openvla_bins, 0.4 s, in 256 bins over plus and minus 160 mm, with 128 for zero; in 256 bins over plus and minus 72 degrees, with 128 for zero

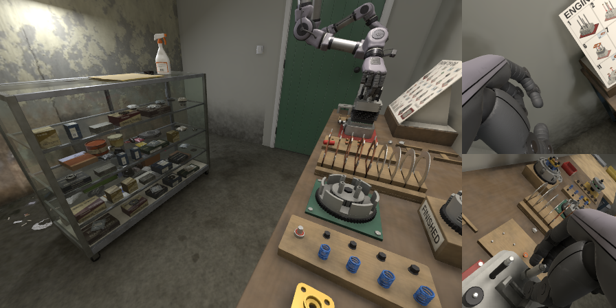R 585 -255 805, -2 88 47, -28 45 -85, 20, tips 15 29 124, 22 64 125, 5 64 125, -11 40 65, -27 38 59. L 926 -690 1230, -1 89 46, -86 -24 45, 10, tips 16 -29 108, 22 -64 110, 5 -44 74, -11 -40 66, -27 -38 59. Base. Camera 1143, 1 -89 -46

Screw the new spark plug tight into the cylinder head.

128 127 129 129 50 88 52 128 128 128 128 128 128 128 128 128 128 128 128 128 128 128 128 128 128 128 128 128 26 128 128 128 128 128 128 128 128 128 128 128 128 128 128 128 128 128 128
